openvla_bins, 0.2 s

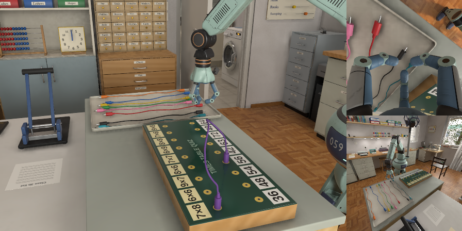R 113 -50 1172, 0 93 37, 29 36 -89, 27, tips 0 -22 133, 18 11 132, -19 11 132. Base. Camera 436, 0 -93 -37

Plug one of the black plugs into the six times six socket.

125 136 130 130 132 124 48 128 128 128 128 128 128 128 128 128 128 128 128
